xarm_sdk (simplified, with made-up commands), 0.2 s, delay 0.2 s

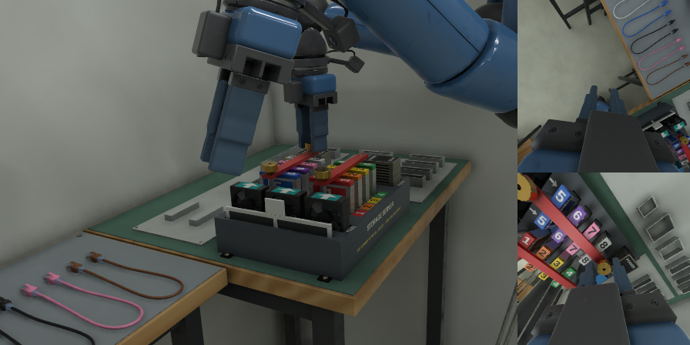R 474 47 128, 0 0 -100, 87 -50 0, 33. L 321 504 237, 22 26 -94, 77 -64 -1, 25. Base. Camera 48 850 352, 54 -79 -29, -84 -55 -7
right.set_servo_cartesian([473.8, 47.4, 128.3, -179.8, 0.1, 60.1])
right.set_gripper_position(294)
left.set_servo_cartesian([321.4, 503.8, 237.5, -179.7, -20.0, 49.8])
left.set_gripper_position(224)
base.move(0.0, 0.0, 0.0)

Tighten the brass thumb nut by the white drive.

right.set_servo_cartesian([474.3, 47.7, 128.1, -179.8, 0.0, 77.2])
right.set_gripper_position(149)
base.move(0.1, 0.1, 0.0)
